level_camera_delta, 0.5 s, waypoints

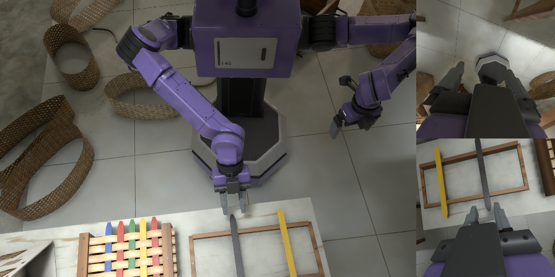R 23 959 304, 6 82 -57, -99 0 -10, 38. L 372 936 531, 0 100 0, -97 0 -24, 94. Base. Camera 1835, -4 88 48, 100 5 0

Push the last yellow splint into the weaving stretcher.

R634526509500500500500 L500500500 B500500500
